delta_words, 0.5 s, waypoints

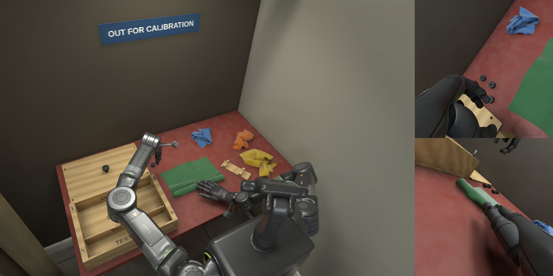R 114 1201 775, -33 92 20, -73 -39 57, 31, tips 55 103 75, 27 144 97, 4 154 101, -17 145 97, -40 123 85. L -157 1003 869, 1 100 -8, 8 -8 -99, 36, tips 15 -21 124, 24 -73 125, 6 -72 125, -10 -40 66, -21 -39 60. Base. Camera 2026, 6 69 72, 100 -9 0

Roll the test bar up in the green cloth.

R down 2 open 1t500500499i500499500m500499501r500500501l500499501 L right 0 open 1t500499500m500500500r500500499l500500500
